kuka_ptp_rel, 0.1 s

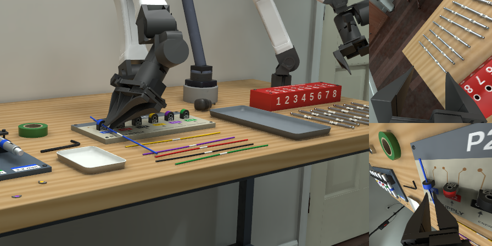R joints -20 -23 153 32 125 -24, 180 -463 31, 4 -62 -78, 5 78 -62, 12. L joints -38 -27 141 42 57 82, 316 334 117, 61 -22 -76, -76 -44 -47, 75. Camera 1208 -1257 329, -69 69 -22, 70 72 3

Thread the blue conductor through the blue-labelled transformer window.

R: PTP_REL {A1 0.31, A2 0.08, A3 -0.24, A4 0.59, A5 0.08, A6 0.60}
R: GRIP(17.4)
